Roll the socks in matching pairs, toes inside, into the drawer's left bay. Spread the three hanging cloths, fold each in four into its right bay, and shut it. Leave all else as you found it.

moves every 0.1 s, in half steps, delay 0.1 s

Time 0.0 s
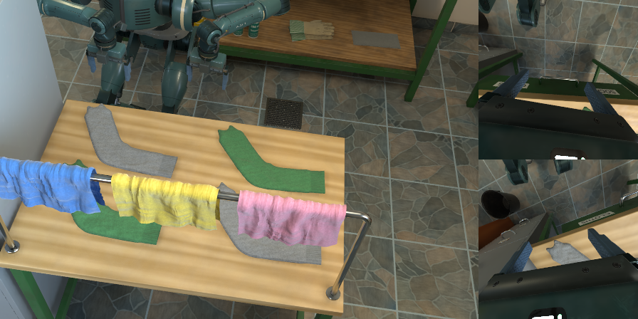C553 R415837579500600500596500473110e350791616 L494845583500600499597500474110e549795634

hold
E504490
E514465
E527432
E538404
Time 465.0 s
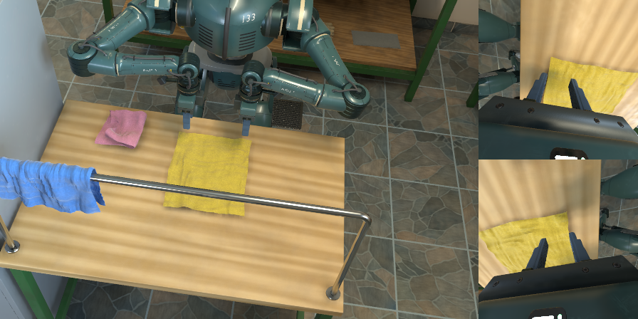C553 R480840533499599490511510599043e406787544 L526840528499599490489490401043e600797524

R491500437504500500500 L493500436504500500500
R491500435 L493502432
R491502433502500500500 L493502432504500500500
R491498433502500500500 L492498430502500500503
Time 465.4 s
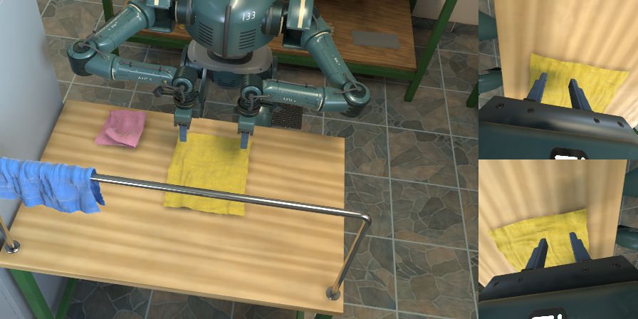C553 R478841520499600493511507599043e406786544 L525841515499600492489492401043e600795524

R491498433502500500503 L493500432502500500500
R491500433502500500500 L493500432502500500500
R491500433502500500500 L495500432502500500500
R491502433502500500500 L493502432504500500500
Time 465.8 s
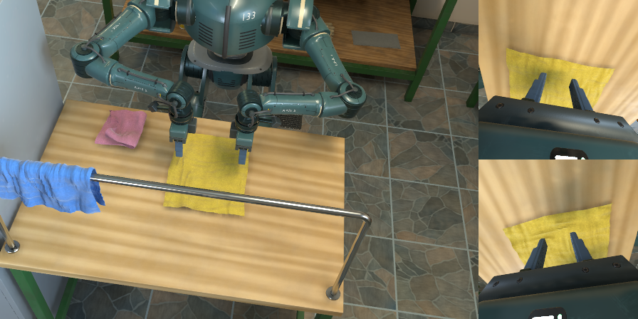C553 R476841506499600495511505599046e409786542 L524840500499600495489495401046e597795522

R490506431502500500500 L494506430
R490512429504500500500 L492510426502500500500
R490516429 L494516428502500500500
R490518431502500500500 L492520430504500500500
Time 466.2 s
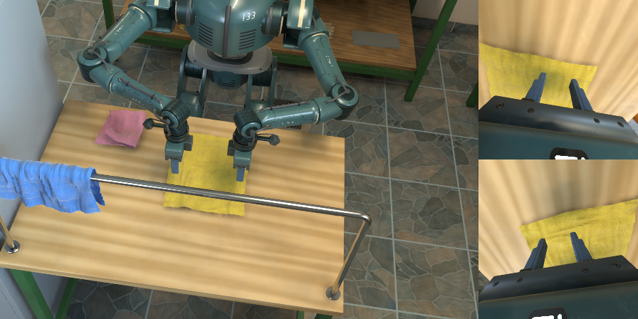C553 R474842491499600498511502599046e414787538 L523842485500600498489498401046e591794520

R491522439502500500500 L493522438
R492526447504500500500 L494526446502500500500
R495536454 L495536454
R496544464 L496544462
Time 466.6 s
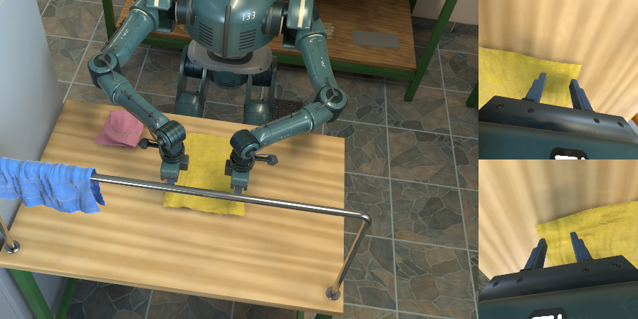C553 R473847478500600501511499599046e422789535 L521847473500600501489501401046e582795518

R497540476e517514494 L497540476
R496528486e508506497 L498528486
R499512492 L499514494
hold
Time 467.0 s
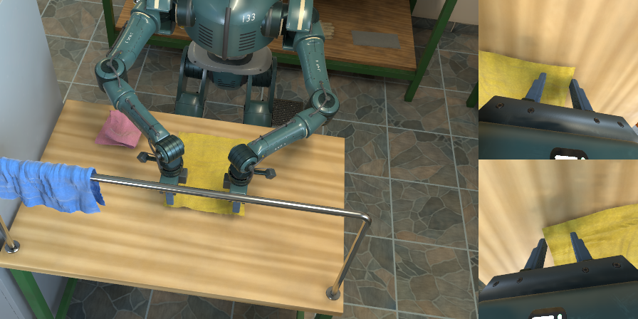C553 R472854474500600500511500599046e426792533 L521854468500600500489500401046e577799517

hold
hold
R500504502 L500502500
R500510502 L498506500e498496498
R500516502500500498500 L498514500
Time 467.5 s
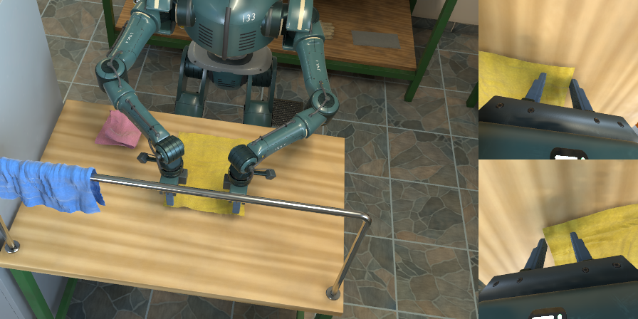C553 R472855474500600500511500599046e426793533 L521855468500600500489500401046e577799518

R500520502 L498518500
R500518502 L500516502
R502512502498500500500 L500510500
L500506500
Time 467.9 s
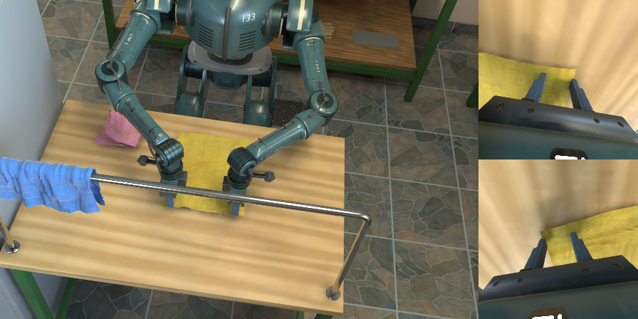C553 R472859474500600500511500599046e426795533 L521858468500600500489500401046e577800518

R500502500
hold
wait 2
R500502500 L500502500
R500506500 L500504500
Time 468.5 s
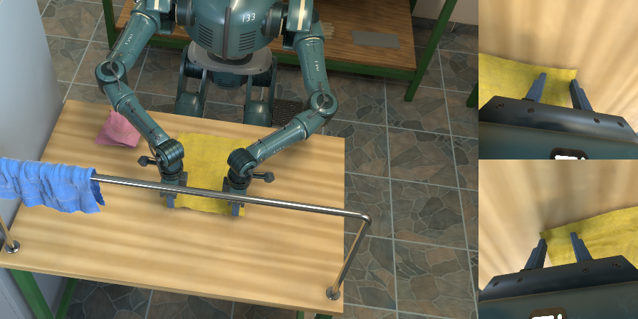C553 R472859474500600499511501599046e426795534 L521859468500600500489500401046e577800518

R500508500 L500506500
R500508500 L500508500
R500508500500500500497 L500508500500500500497
R500510500500500500494 L500508500500500500504
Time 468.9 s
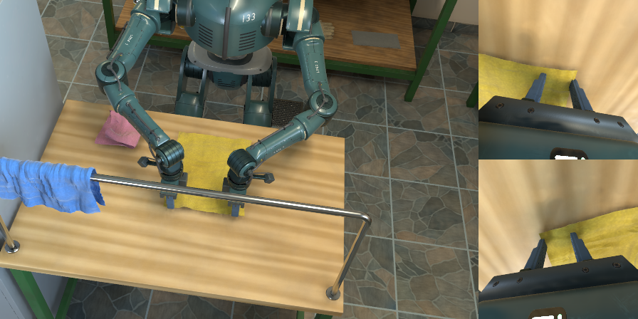C553 R472860474500600499511501599046e426795534 L521860468500600500489500401046e577801518

R500508502 L500510502
R500508504500500500496 L500510504500500500496
R501508506 L503508506
R500508504500500500495 L503508506500498500495
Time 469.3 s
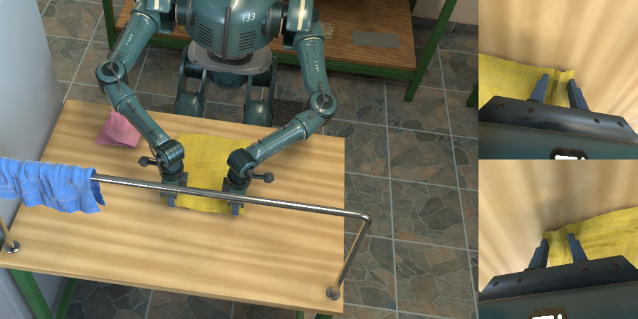C553 R472860475500600499511501599037e426796534 L520860469500600500489500401036e577801518

R501508506 L503508508
R499508506500500500495 L501508506502500500496
R499508506 L501508508
R501508506500500500496 L501508506500500500495
